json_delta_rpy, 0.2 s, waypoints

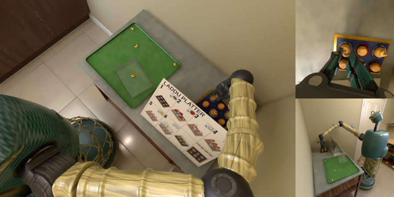R 798 -533 85, 1 0 -100, -40 -92 0, 22. Base. Camera 327 -379 930, 25 15 -96, 63 -78 4

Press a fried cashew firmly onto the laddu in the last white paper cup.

{"arm": {"position": {"x": 0.3, "y": -0.7, "z": -8.7}, "rotation": {"roll": 0.1, "pitch": 0.1, "yaw": 0.1}, "grip": 0.14}}
